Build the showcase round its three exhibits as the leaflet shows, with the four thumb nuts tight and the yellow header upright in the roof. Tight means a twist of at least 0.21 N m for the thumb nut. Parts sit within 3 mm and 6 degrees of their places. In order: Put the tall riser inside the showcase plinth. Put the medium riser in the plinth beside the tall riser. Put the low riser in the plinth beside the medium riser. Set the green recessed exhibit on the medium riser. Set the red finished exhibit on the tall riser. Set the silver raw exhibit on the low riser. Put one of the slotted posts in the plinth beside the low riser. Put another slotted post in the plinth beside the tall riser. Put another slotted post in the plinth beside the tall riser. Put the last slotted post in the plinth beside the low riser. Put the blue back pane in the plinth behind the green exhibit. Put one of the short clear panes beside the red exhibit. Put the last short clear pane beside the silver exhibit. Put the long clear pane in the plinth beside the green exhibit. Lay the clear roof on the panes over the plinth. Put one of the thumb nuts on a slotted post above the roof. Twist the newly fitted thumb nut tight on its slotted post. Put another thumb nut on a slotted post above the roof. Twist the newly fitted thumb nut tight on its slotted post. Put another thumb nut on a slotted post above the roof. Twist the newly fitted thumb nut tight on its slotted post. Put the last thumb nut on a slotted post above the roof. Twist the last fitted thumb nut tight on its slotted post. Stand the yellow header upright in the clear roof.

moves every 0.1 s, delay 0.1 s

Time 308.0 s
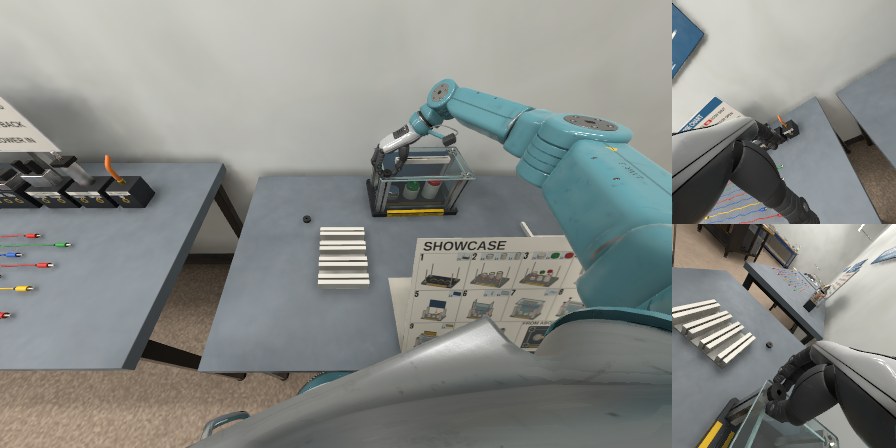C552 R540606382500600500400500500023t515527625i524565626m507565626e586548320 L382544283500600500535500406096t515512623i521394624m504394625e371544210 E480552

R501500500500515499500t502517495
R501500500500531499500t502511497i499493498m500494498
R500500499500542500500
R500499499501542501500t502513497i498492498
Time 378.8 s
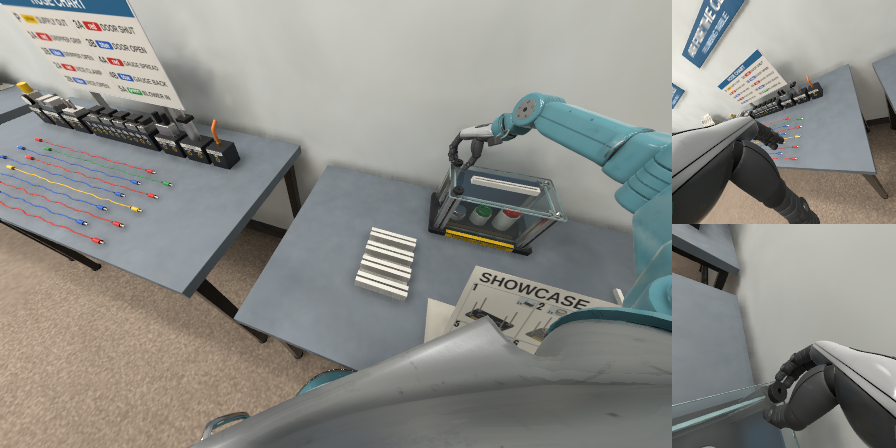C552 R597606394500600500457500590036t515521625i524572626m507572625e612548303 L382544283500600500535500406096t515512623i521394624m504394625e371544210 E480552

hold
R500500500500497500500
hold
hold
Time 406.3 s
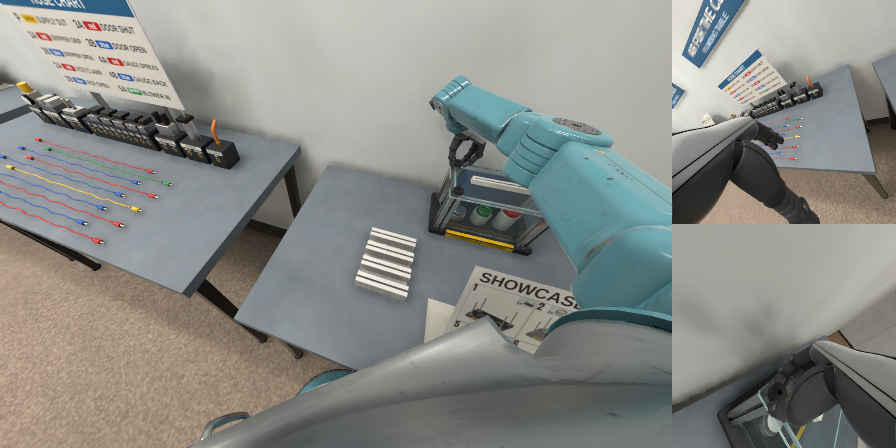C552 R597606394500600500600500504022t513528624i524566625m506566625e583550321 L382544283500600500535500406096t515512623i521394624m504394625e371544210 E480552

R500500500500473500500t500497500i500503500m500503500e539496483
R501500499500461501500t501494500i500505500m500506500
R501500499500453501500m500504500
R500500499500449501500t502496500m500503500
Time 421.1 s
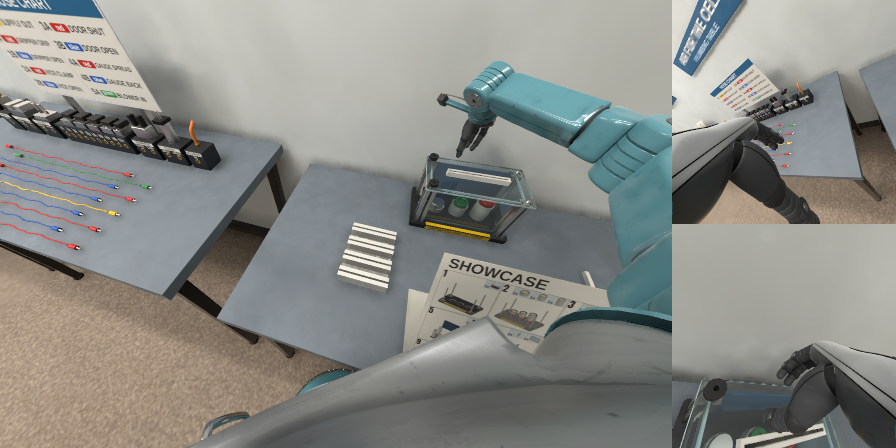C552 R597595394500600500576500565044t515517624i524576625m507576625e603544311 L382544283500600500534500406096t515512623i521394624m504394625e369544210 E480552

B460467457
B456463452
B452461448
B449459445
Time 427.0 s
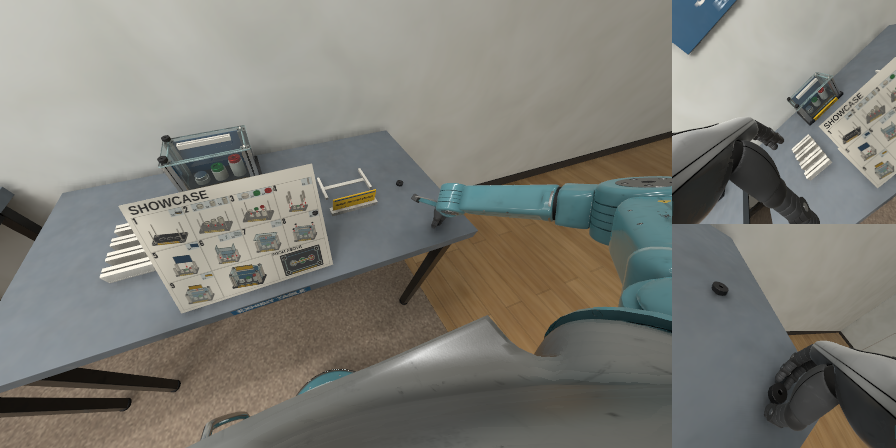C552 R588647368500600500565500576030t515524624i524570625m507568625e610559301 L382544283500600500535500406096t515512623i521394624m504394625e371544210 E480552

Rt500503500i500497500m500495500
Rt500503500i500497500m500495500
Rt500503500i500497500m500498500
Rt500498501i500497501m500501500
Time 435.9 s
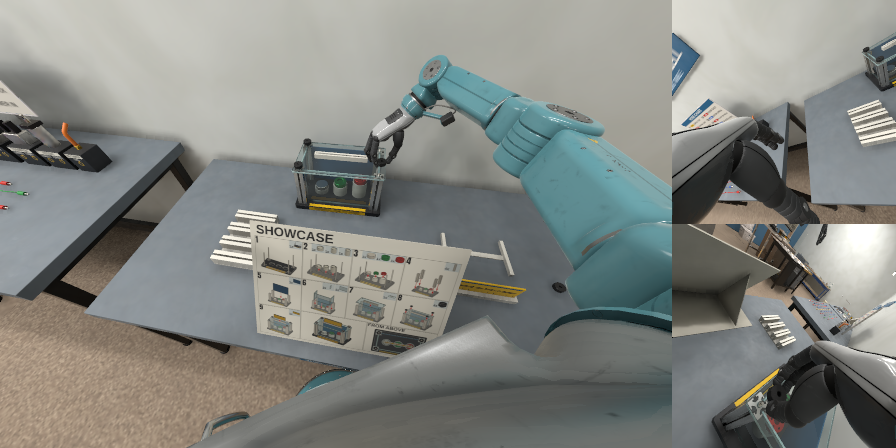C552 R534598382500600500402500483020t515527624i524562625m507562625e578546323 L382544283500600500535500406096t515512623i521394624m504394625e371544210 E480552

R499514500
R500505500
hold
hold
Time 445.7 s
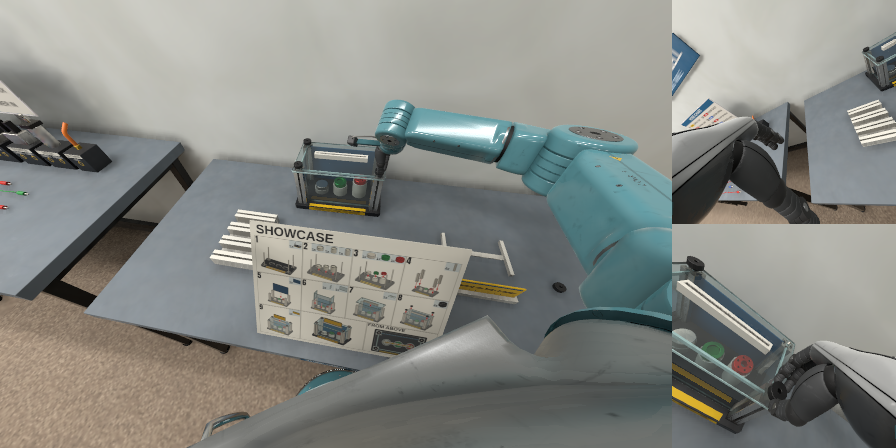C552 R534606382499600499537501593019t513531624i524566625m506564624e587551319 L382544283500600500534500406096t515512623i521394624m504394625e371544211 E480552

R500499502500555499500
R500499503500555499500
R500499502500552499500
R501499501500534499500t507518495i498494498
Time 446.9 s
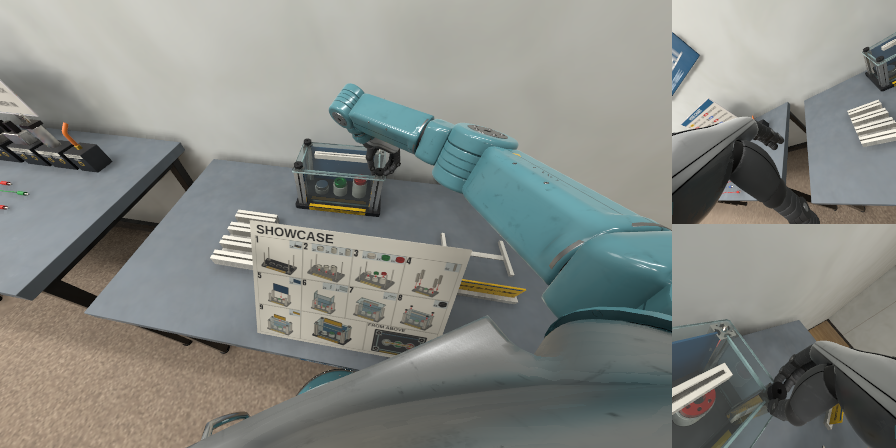C552 R534606382500600500599500511020t514530624i523566625m506564625e556554324 L382544283500600500535500406096t515512623i521394624m504394625e371544210 E480552

R502499502500477500500t500499500i500501500m500501500
R502500501499457500500t500499500i500502500m500502500
R501501499499447500500t501499499i500503500m500502499
R501500498499445500500t500499500i500504500m500503500e556494490
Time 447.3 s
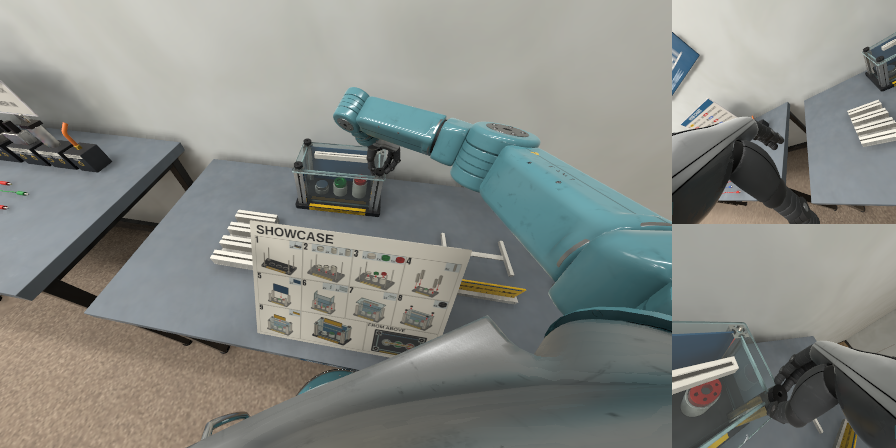C552 R534605383500600501591500542025t514526625i523567625m506566625e566553323 L382544283500600500534500406096t515512623i521394624m504394625e371544210 E480552

R502501498499444500500t500495500i500505500m500505500
R502501499499444500500t501494500i500503500m500505500
R501501499499444500500t501496500
R501500499499445500500t501499500e537491483
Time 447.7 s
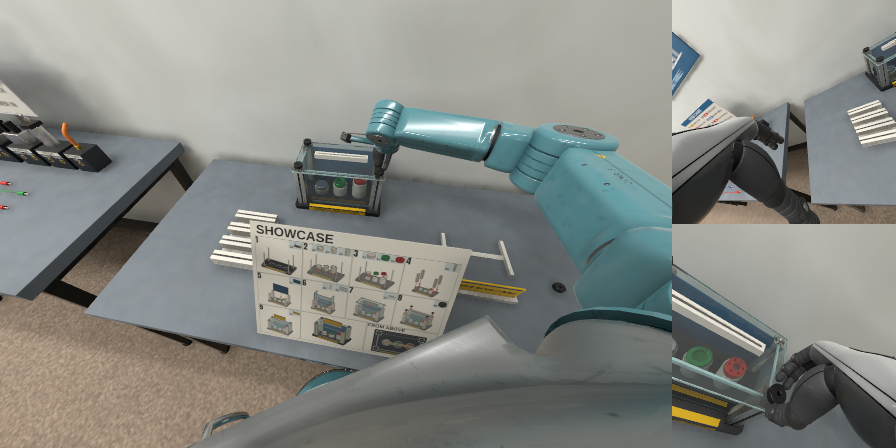C552 R534606382500600501534499594034t514522624i523572625m506571625e588551319 L382544283500600500534500406096t515512623i521394624m504394625e371544210 E480552

R501500499499448500500
R501500500499451500500e519489490
R502500501499454501500
R502500501500458501500
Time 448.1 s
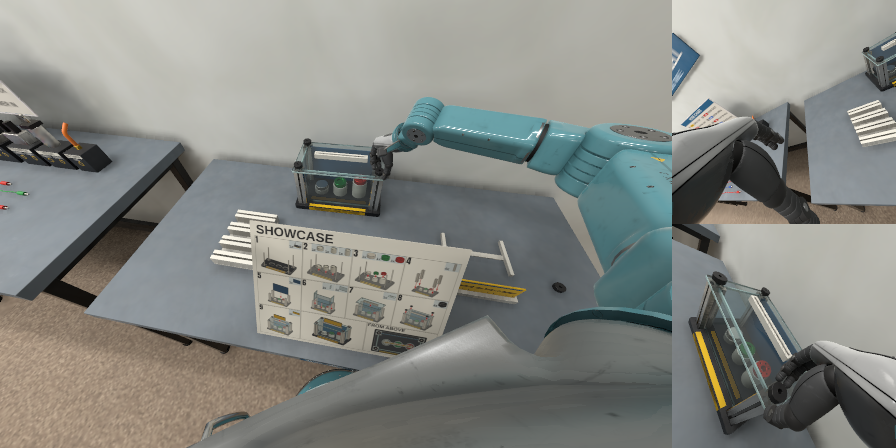C552 R534606382501600500461501592036t515521624i523572625m506572625e599548313 L382544283500600500534500406096t515512623i521394624m504394625e371544210 E480552

R501500501500460501500
R501500502500460501500
R500499502500458501500
R500500501500458500500
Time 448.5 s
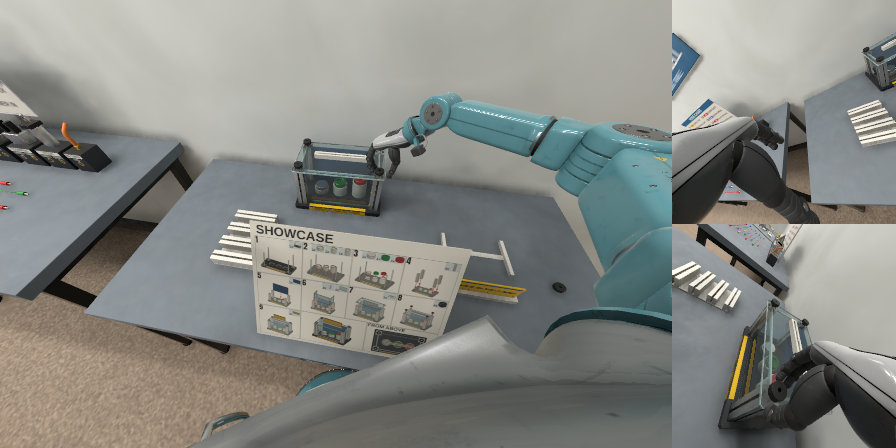C552 R535606382500600500412501548036t515521624i523572625m506572625e595550315 L382544283500600500535500406096t515512623i521394624m504394625e371544210 E480552

R499500500500460500500
R499500500500462500500
R499500500500467500500
R500500500500480500500
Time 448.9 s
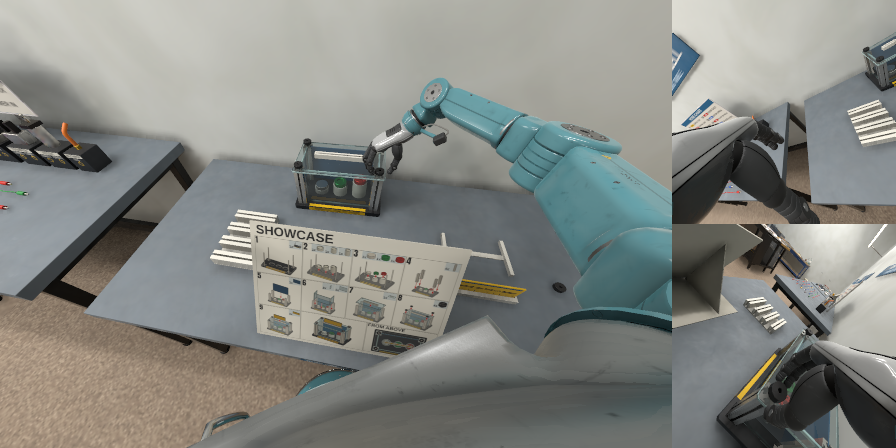C552 R535605382499600500400499493036t515521624i523572625m506572625e578551322 L382544283500600500535500406096t515512623i521394624m504394625e371544210 E480552

hold
hold
hold
Rt500502500i501499500
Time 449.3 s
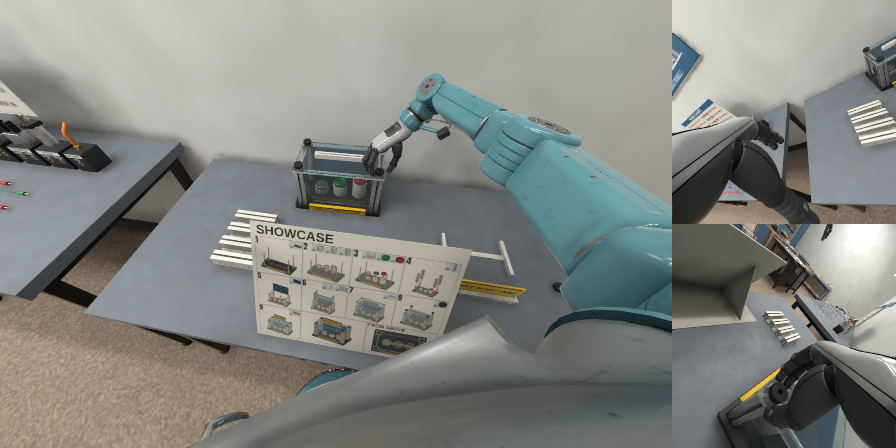C552 R535605382499600500402499481036t515521624i523572625m506572625e574550323 L382544283500600500534500406096t515512623i521394624m504394625e371544210 E480552

R499500501t500505500i501495500m500494500
R500500500500501500500t500505500m500490500
R500500500t500505500i500495500m500496500
R500500500500501500500t500504500i500495500m500501500
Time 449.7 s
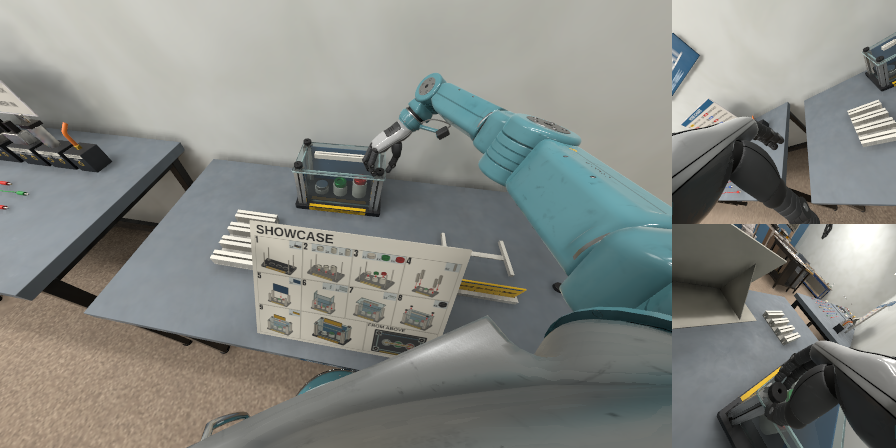C552 R535605383500600500402500482028t515525624i524568625m506568625e574550323 L382544283500600500535500406096t515512623i521394624m504394625e371544210 E480552

R501501500500502499500t500504500i500497500m500501500
R501501500500504499500t500500499i499499500m500499500
R501501500500508500500t500506498i499496499m500495499
R501501500501521500500t501513496i498492497m500492497e535500490
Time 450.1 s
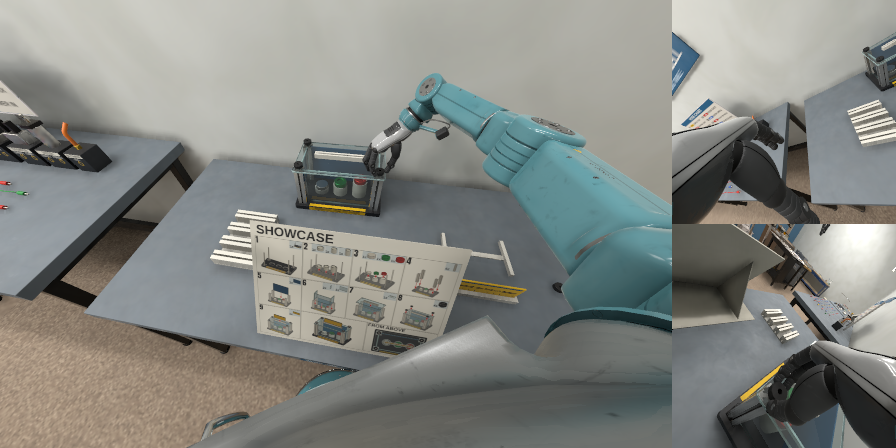C552 R535605383500600500401500487024t515528624i524567626m506568625e578551322 L382544283500600500535500406096t515512623i521394624m504394625e371544210 E480552

R501500500501534500500t502517495i499490497m500491497
R501500499500540501500
R501500500500542501500
R501500500500542500500i498490497
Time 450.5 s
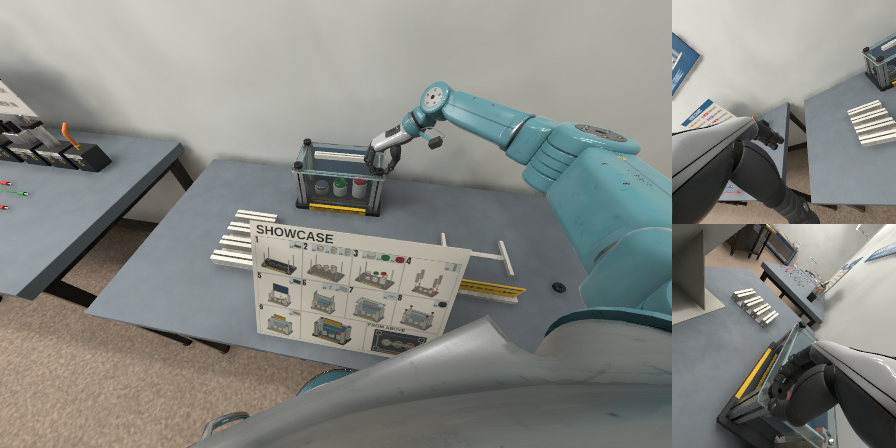C552 R535606382501600500403501526020t515531623i525566625m507566625e591550317 L382544283500600500534500406096t515512623i521394624m504394625e371544210 E480552

R500499500500541501500
R500500500500540501500
R500500500501540500500
R500499500501542500500
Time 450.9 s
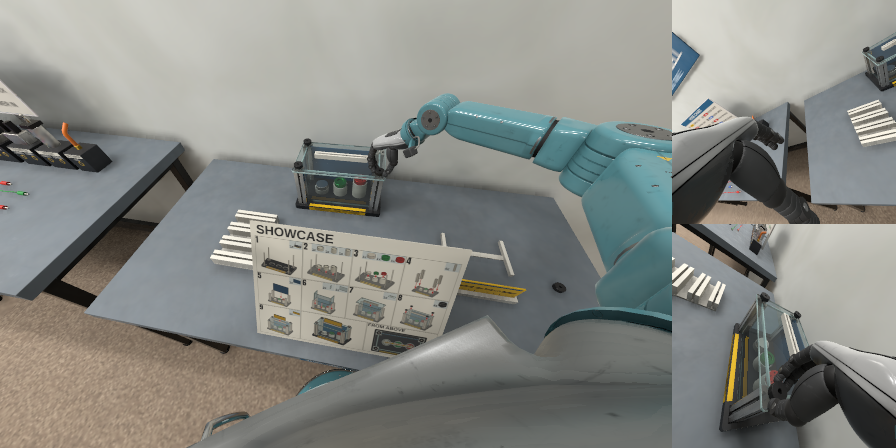C552 R535606382500600499434501575020t515531623i525565625m507565625e600547313 L382544283500600500535500406096t515512623i521394624m504394625e371544210 E480552

R500499500500546500500
R500500501500550501500
R499499501501553500500e471504515
R500499501501554500500
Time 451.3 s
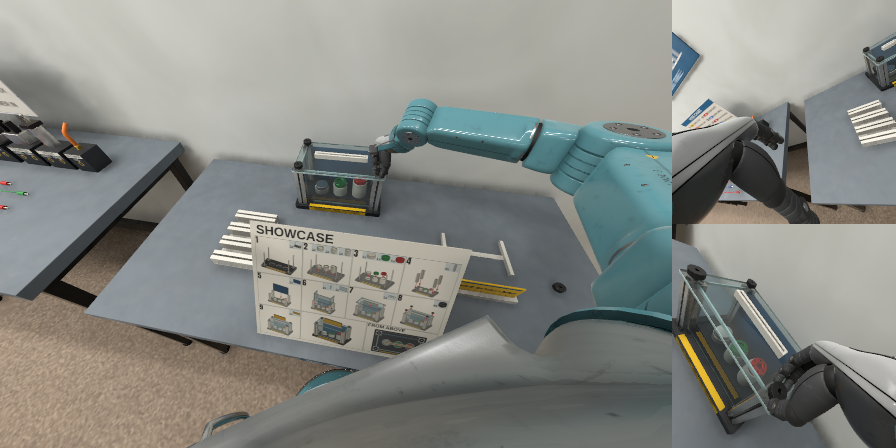C552 R534606382500600499503501600020t515530624i525565625m507565625e592549317 L382544283500600500535500406096t515512623i521394624m504394625e371544210 E480552

R500499502500554500500
R500499502500555500500
R500499501500555499500e447504513
R500499501500555499500
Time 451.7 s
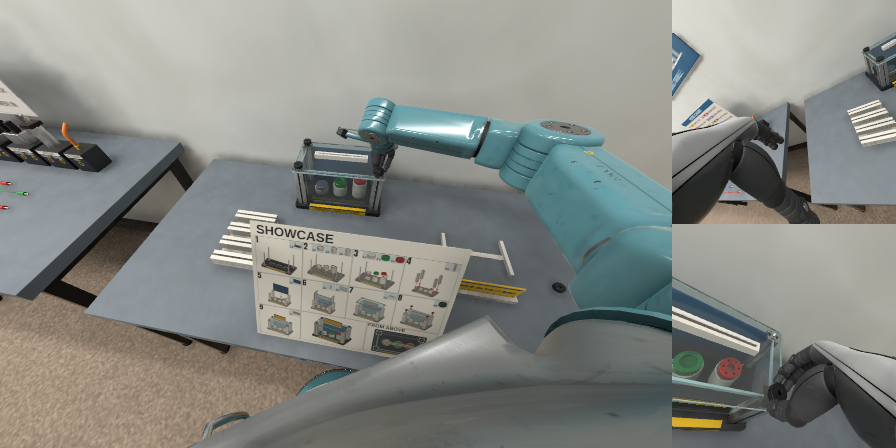C552 R534606382499600500565501576020t514529624i524564625m507564625e579551322 L382544283500600500535500406096t515512623i521394624m504394625e371544210 E480552

R500499502500554499500
R500499501500539500500t505517495i498493498
R501499500500518500500
hold
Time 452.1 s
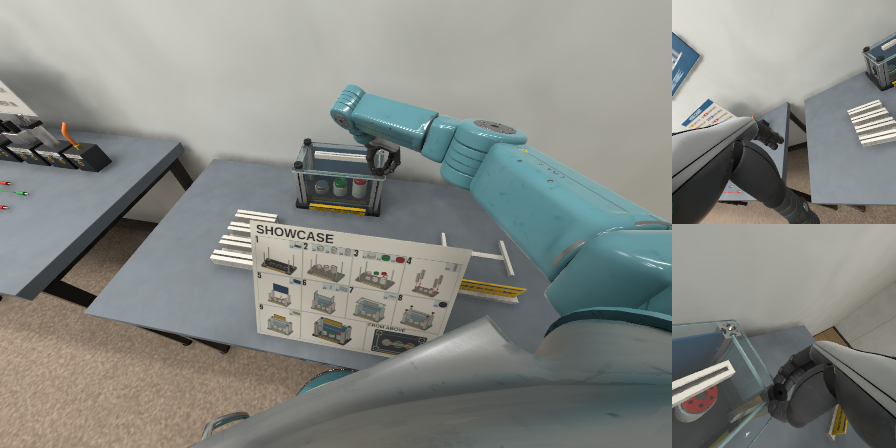C552 R534606382500600500599500515020t513529624i524564625m507564625e557552324 L382544283500600500535500406096t515512623i521394624m504394625e371544210 E480552

hold
hold
R501500501500498500500t502511497i499495498m499496498
R501500501500494500500t501503500i500499500m500499500
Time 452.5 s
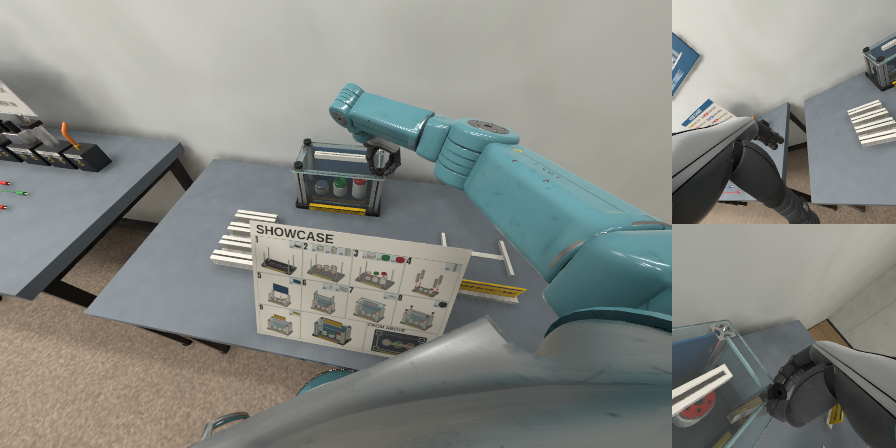C552 R534606382500600500599500511020t515529624i524564625m507564625e556552324 L382544283500600500534500406096t515512623i521394624m504394625e371544210 E480552

R501499501500476500500t500499500i500501500m500501500
R501500501500457500500t500499500i500501500m501502500e548496498
R501501500500446501500t500499500i500502500m500502500
R501501499499444501500t500499500i500503500m500503500
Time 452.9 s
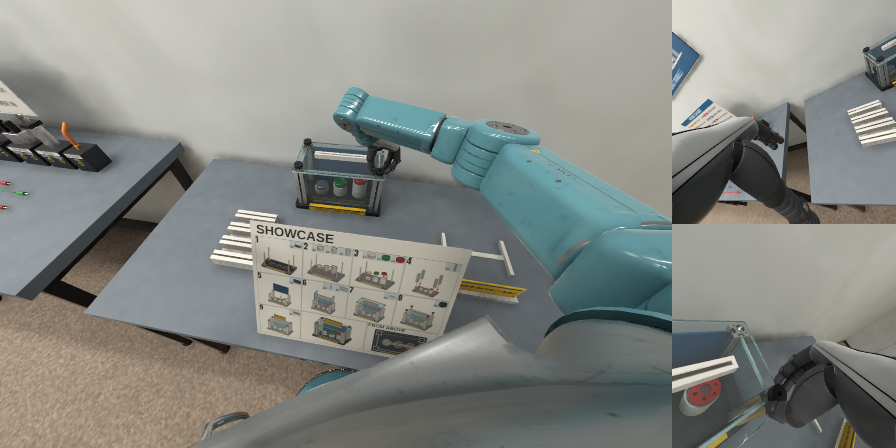C552 R534605383501600501591499541024t515526624i524565625m506565625e566552324 L382544283500600500534500406096t515512623i521394624m504394625e371544210 E480552

R501501498499444500500t500496499i500506500m500506500
R500501498499444500500t500495499e549492484
R500501498499443501500t500496500
R500500499499444501500t500498500
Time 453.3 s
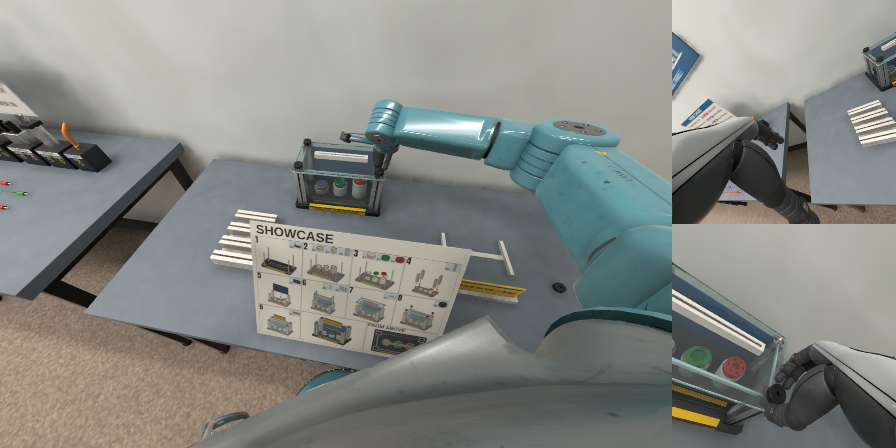C552 R534606382501600500535500594033t515523624i524570625m507571625e587550319 L382544283500600500534500406096t515512623i521394624m504394625e371544210 E480552

R500500499500448501500i500501500
R500500500500452501500t500501500e519490490
R501500500500455501500
R501499501500458501500
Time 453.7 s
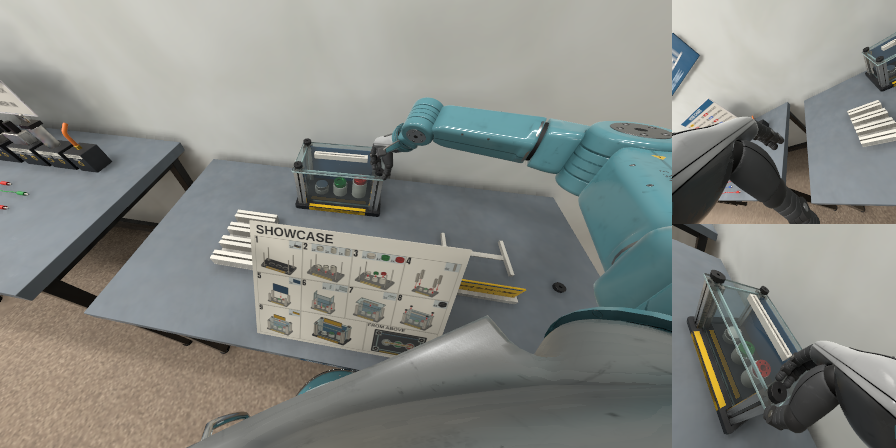C552 R534606382501600499462501592036t515521624i524572625m507572625e599547314 L382544283500600500535500406096t515512623i521394624m504394625e371544210 E480552

R500499501500459501500
R500499501500459501500
R500499501500458501500
R500500501500458501500e470516513
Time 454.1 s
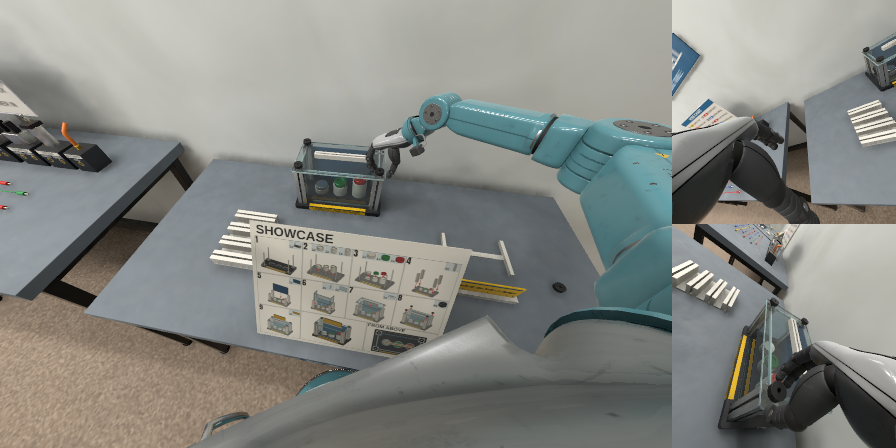C552 R535606382501600499413501549036t515521624i524572625m507572625e595548315 L382544283500600500535500406096t515512623i521394624m504394625e371544210 E480552

R499500501500460501500
R499501500500463500500
R499500500501466500500
R500500500501479500500
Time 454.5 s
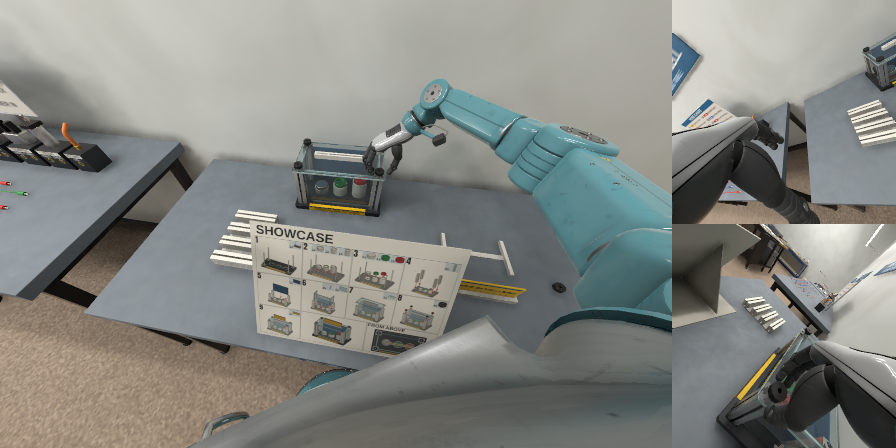C552 R535606383500600499400500501036t515521624i524572625m507572625e583552320 L382544283500600500535500406096t515512623i521394624m504394625e371544210 E480552

R500500500500492499500
hold
hold
hold
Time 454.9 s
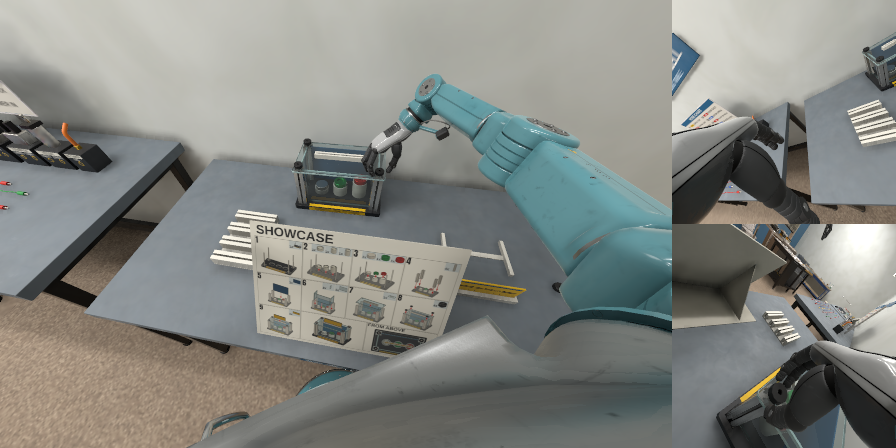C552 R535606382499600500402499482036t515521624i524572625m507572625e574551323 L382544283500600500535500406096t515512623i521394624m504394625e371544210 E480552

Rt500504500i500495500m500495500
Rt500510500i500490500m500490500
Rt500503500i500499500m500499500
R501500500500501500500t500499500i500499500m499500500
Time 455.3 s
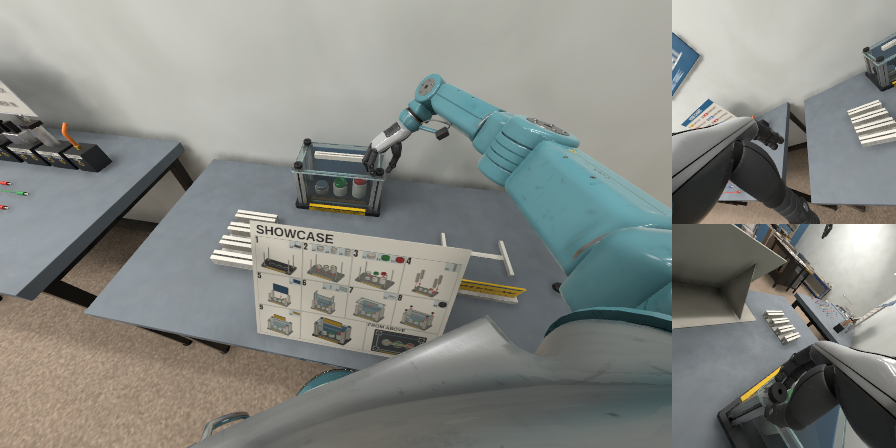C552 R535606383500600500402500482028t515525624i524568625m507568625e574551323 L382544283500600500535500406096t515512623i521394624m504394625e371544210 E480552

Rt500502500i500501500m500501500
R501500500500502500500i500501500
R500500500500504500500
R500500500500508500500t500503500
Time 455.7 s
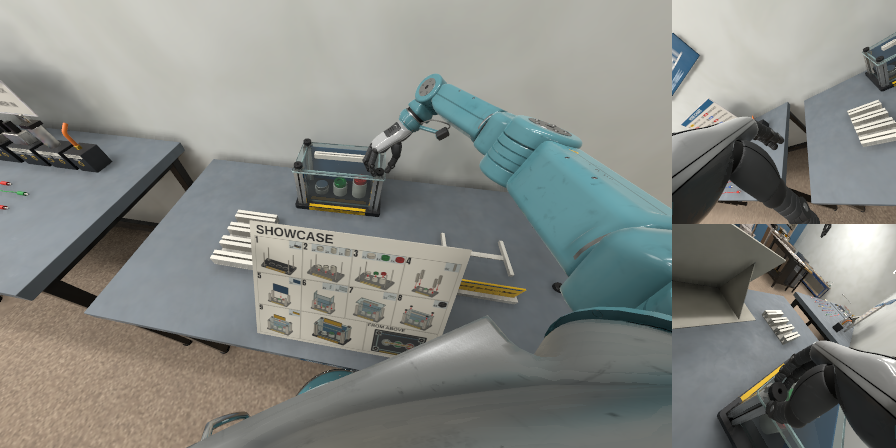C552 R535606383500600500401500484025t515528624i524568625m506568625e575551323 L382544283500600500535500406096t515512623i521394624m504394625e371544210 E480552

R500501501501521500500t500504499i500496500m500496499
R501500500500534500500t501508498i499494499m500495498
R501500498500540500500t500506498i499495499e546497481
R500500499500541500500t501508498i499494499
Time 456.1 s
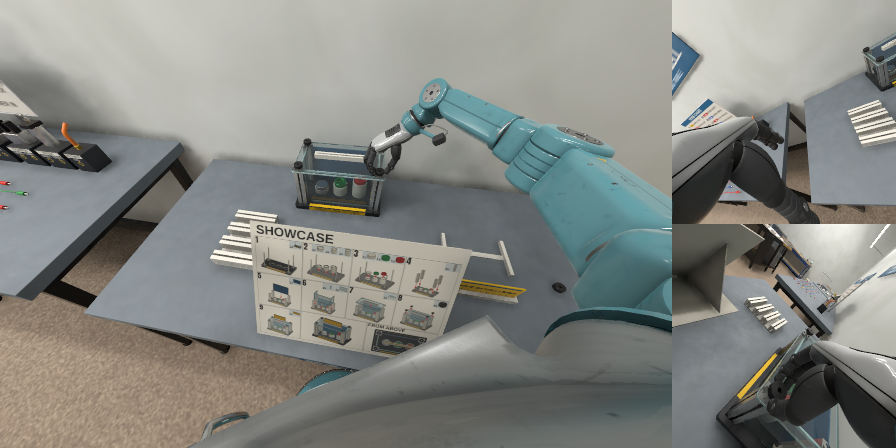C552 R535606383501600500401501512022t515530624i524568626m507567625e587552319 L382544283500600500534500406096t515512623i521394624m504394625e371544210 E480552

R500500499500542501500t502509497i499493498m499495498
R500499499501542501500t502512497i499492498m499494498
R500500499500541501500t503514496m499493498
R499500500500541501500t503514496i499491498
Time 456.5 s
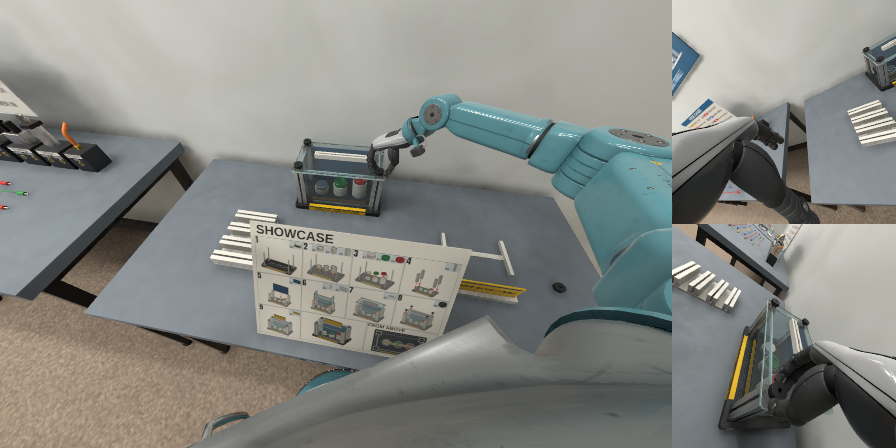C552 R535606382501600500425501566020t515531623i524567625m506566625e599549313 L382544283500600500535500406096t515512623i521394624m504394625e371544210 E480552

R499499500500543500500t503515496i499490498m500492498
R499499501500546500500
R499499501500550500500
R499500501501553500500
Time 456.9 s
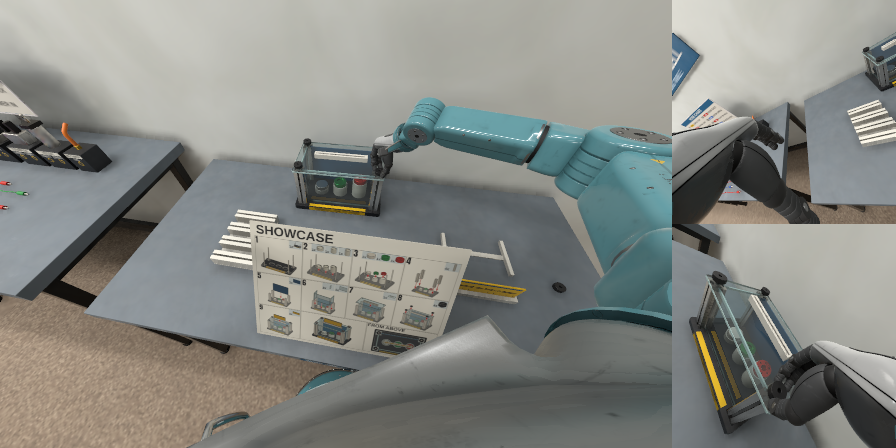C552 R535606382500600499477501597020t515531624i524566625m506565625e598549314 L382544283500600500535500406096t515512623i521394624m504394625e371544210 E480552

R499500501501555500500t503517494m500494497
R499499501500555500500
R499499502500555499500e449504516
R500499502500555499500
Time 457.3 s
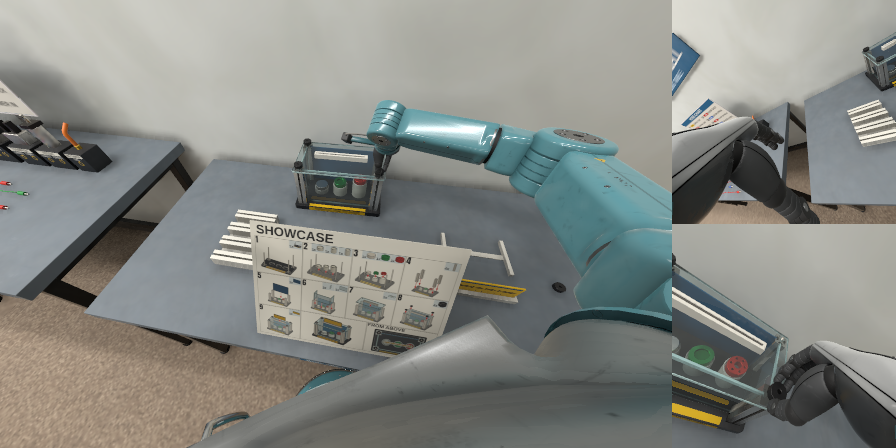C552 R534606382499600500551501586020t514530624i524565625m506564625e583553320 L382544283500600500535500406096t515512623i521394624m504394625e371544211 E480552

R500499502500555499500
R500499502499554500500
R500499501499538499500
Rt507518495i498494498m500495498
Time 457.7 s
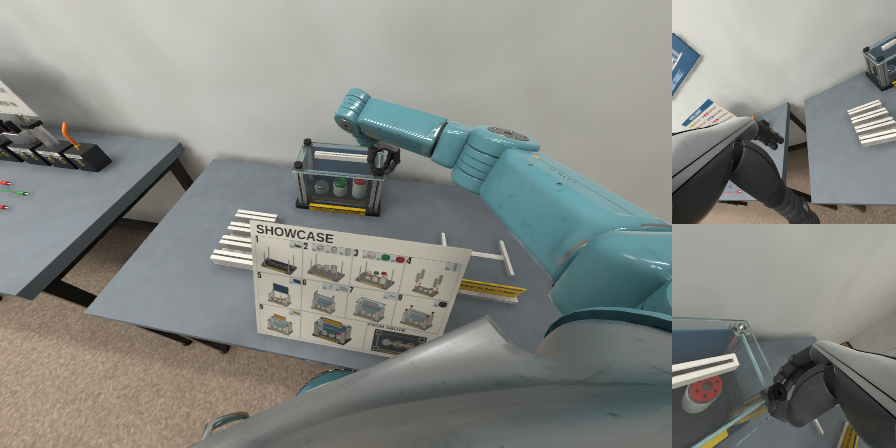C552 R534606382499600500597501526020t513529624i524564625m506564624e561554324 L382544283500600500535500406096t515512623i521394624m504394625e371544211 E480552

R501499500500504500500
hold
hold
R501499501500499500500t503511497i500495499m500497499
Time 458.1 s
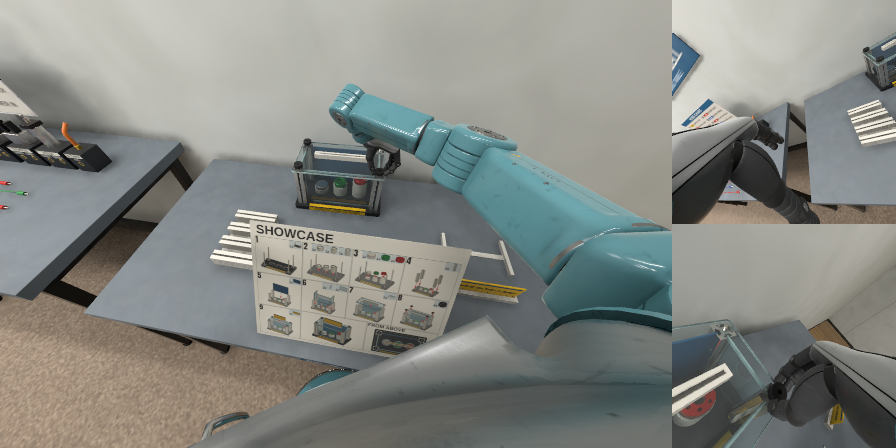C552 R534606382500600500599500511020t514530624i523566625m506565625e556554324 L382544283500600500534500406096t515512623i521394624m504394625e371544211 E480552

R501499502500494500500t500502500i500499500m500499500
R501500502499476500500t500499500i500501500m500501500e526498500
R501500501499457500500t500499500i500502500m500502500
R502500499499447500500t500499500i500503500m500502500
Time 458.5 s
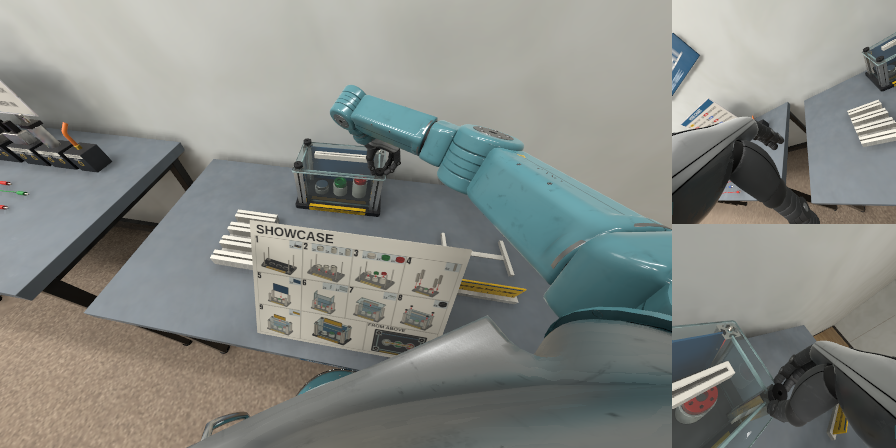C552 R534606383500600501594500533024t514527624i523566625m506566625e566554324 L382544283500600500535500406096t515512623i521394624m504394625e371544210 E480552

R502501498499445500500t500499500i500503500m500502500
R502501498499444500500t499495499i500505500m500505500e553493487
R501501499499444500500t500495499
R501500499499444500500t500495500
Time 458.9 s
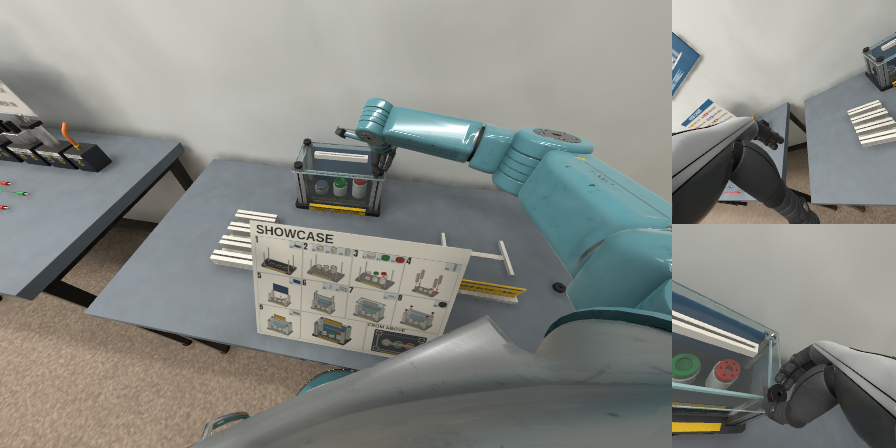C552 R534606383500600501552499586029t515525624i523570626m506569625e583553320 L382544283500600500534500406096t515512623i521394624m504394625e371544210 E480552

R501501499499445500500t501498500
R501500499499448501500e528490486
R501500500499451501500m500501500
R501499501500454501500t500501500
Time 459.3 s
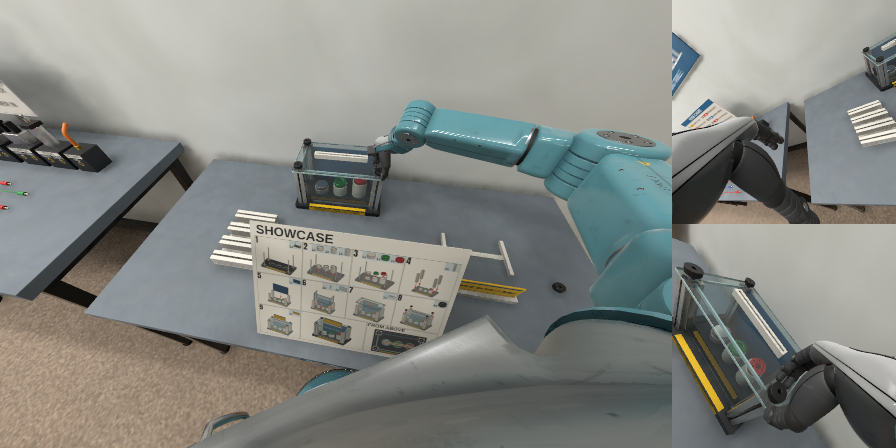C552 R534606382501600499477501597036t515521624i523572626m506572625e598550314 L382544283500600500534500406096t515512623i521394624m504394625e371544210 E480552

R501500501500456501500
R501499502500458501500
R500500502500459501500
R500500501500458500500
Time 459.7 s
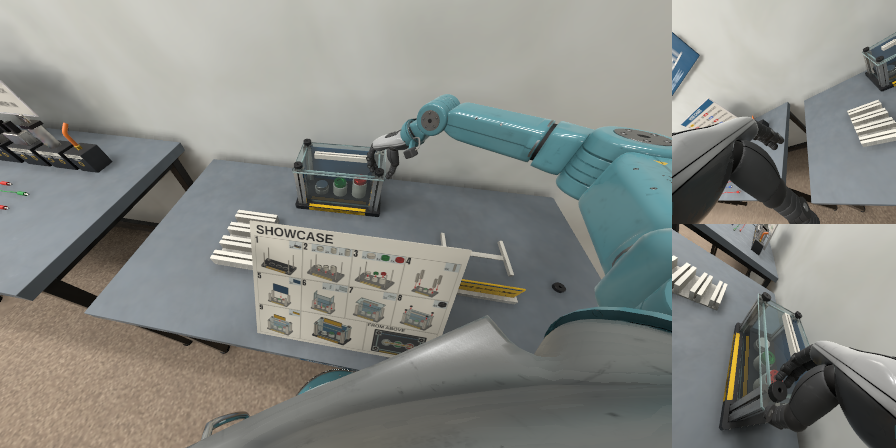C552 R535606382501600500423501564036t515521624i523572626m506572625e599549313 L382544283500600500535500406096t515512623i521394624m504394625e371544210 E480552

R500500501500458500500e469503516
R499500500500461500500
R499499501500463500500
R499499500500468500500
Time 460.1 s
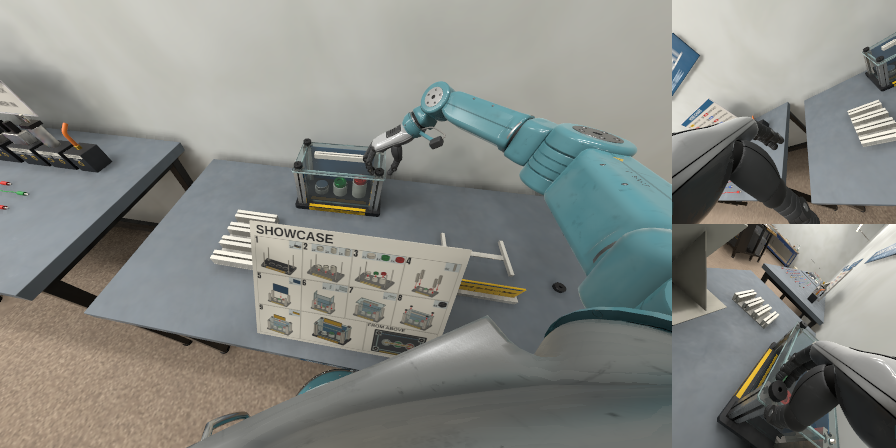C552 R535606383500600500401500511036t515522624i523572626m506572625e587551319 L382544283500600500535500406096t515512623i521394624m504394625e371544210 E480552

R500500500500481500500
R500500500
hold
hold
